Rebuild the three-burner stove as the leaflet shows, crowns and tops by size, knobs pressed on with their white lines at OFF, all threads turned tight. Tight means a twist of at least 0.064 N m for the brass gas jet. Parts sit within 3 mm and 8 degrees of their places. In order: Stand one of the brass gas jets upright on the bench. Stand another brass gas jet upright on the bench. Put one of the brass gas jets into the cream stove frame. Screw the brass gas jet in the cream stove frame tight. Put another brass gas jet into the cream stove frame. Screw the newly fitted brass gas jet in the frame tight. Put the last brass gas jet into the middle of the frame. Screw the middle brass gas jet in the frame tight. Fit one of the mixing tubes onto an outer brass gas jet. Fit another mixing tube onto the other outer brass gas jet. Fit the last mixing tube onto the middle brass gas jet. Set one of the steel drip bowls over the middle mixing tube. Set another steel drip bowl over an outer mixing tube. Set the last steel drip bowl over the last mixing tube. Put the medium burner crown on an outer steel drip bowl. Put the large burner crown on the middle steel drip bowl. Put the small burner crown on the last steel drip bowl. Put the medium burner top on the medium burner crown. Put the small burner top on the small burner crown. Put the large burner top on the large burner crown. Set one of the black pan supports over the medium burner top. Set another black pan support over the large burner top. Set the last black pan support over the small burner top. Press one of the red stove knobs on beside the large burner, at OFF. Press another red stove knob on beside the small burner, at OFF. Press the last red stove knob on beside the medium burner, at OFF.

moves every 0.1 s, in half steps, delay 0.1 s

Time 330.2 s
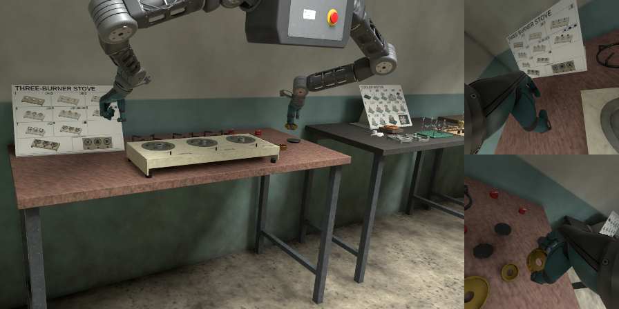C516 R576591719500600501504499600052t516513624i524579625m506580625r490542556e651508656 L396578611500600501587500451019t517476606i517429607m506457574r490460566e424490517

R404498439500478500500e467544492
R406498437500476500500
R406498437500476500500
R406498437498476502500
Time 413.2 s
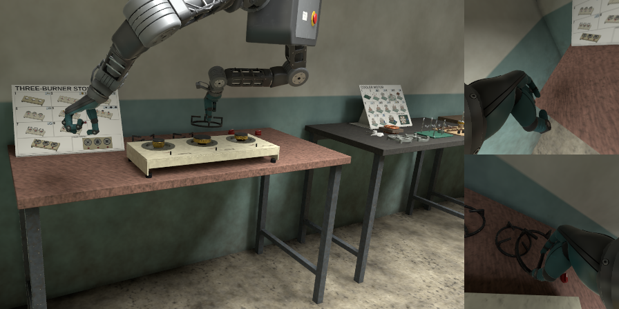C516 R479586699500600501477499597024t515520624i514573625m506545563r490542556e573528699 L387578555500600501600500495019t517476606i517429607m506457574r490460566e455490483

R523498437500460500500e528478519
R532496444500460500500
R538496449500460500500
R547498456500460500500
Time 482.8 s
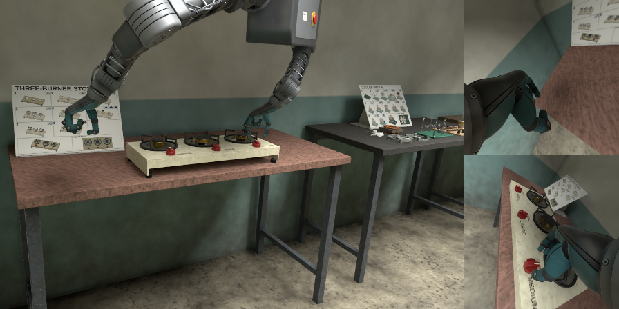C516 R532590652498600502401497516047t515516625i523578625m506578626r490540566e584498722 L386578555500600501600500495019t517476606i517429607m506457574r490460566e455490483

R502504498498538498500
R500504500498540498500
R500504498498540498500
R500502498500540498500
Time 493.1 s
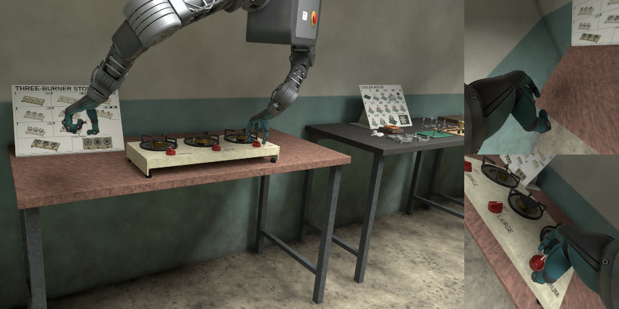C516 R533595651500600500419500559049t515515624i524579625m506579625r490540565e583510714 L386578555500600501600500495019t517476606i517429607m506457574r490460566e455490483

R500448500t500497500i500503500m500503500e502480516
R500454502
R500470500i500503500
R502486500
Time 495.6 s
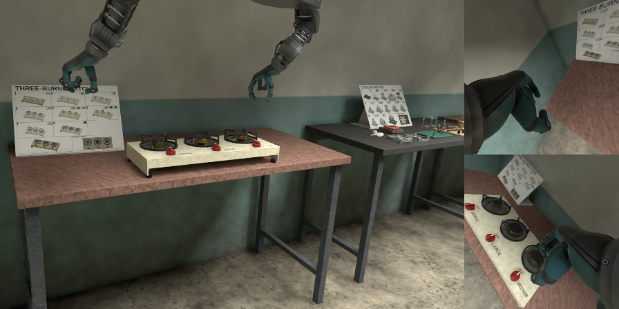C516 R533552651500600500418500558056t515512624i524582625m506582625r490540566e584474717 L386545555500600501600500495019t517476606i517429607m506457574r490460566e455459483

hold
hold
hold
hold
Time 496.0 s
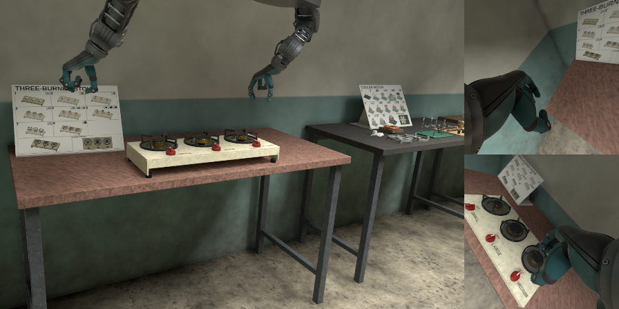C516 R533552651500600500418500558056t515512624i524582625m506582625r490540566e584473717 L387545555500600501600500495019t517476606i517429607m506457574r490460566e455458483

hold
hold
hold
hold
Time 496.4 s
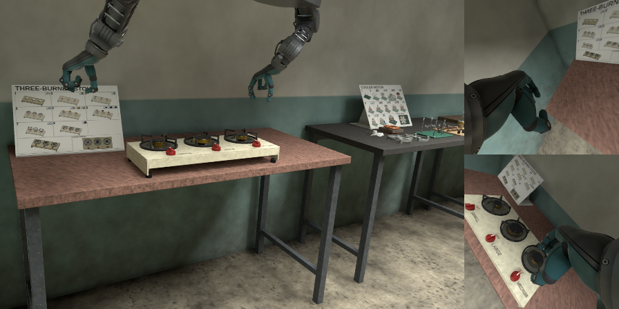C516 R533552651500600500418500558056t515512624i524582625m506582625r490540566e584473717 L387545555500600501600500495019t517476606i517429607m506457574r490460566e455458483

hold
hold
hold
hold
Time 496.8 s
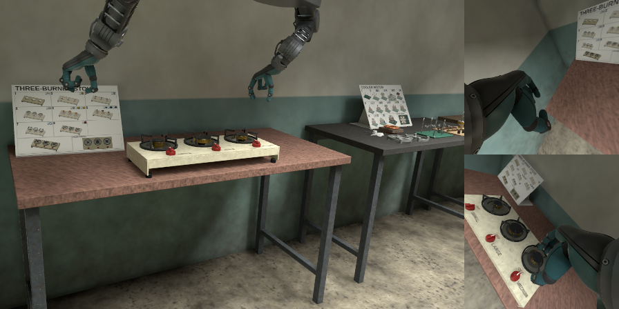C516 R533552651500600500418500558056t515512624i524582625m506582625r490540566e584473717 L387545555500600501600500495019t517476606i517429607m506457574r490460566e455458483

done
